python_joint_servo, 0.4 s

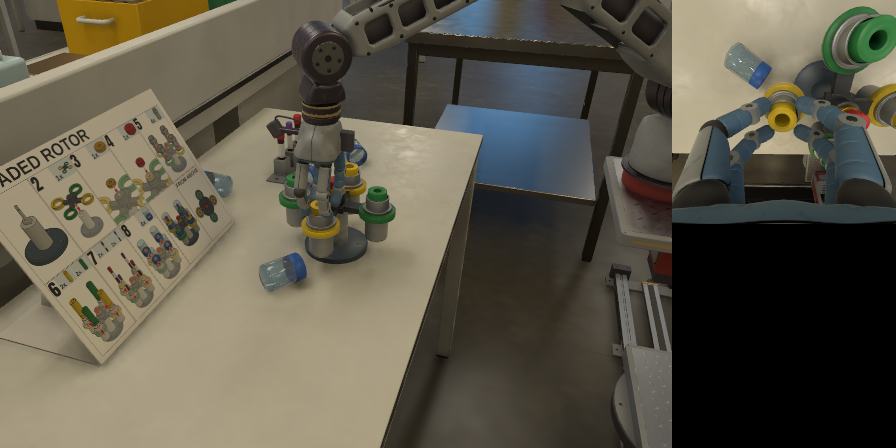R joints -34 51 62 0 66 124, 891 399 135, 1 1 -100, 0 -100 -1, 26, tips 19 -22 146, 18 21 146, -18 19 145, -18 -20 146. Torso joints 385. Base. Camera 615 1180 601, 26 -81 -52, -95 -30 0
arm.servo_j([-0.587, 0.894, 1.086, 0.001, 1.145, 2.157])
arm.gripper.move(0.026)
arm.move_thumb(0.019, -0.022, 0.146)
arm.move_index(0.018, 0.021, 0.146)
arm.move_middle(-0.018, 0.019, 0.145)
arm.move_ring(-0.018, -0.020, 0.146)
torso.move(0.385)
base.move(0.000, 0.000, 0.000)

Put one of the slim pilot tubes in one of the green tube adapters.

arm.servo_j([-0.585, 0.879, 1.072, 0.001, 1.174, 2.156])
arm.gripper.move(0.028)
arm.move_thumb(0.018, -0.022, 0.146)
arm.move_index(0.018, 0.023, 0.147)
arm.move_middle(-0.018, 0.021, 0.146)
arm.move_ring(-0.018, -0.022, 0.146)
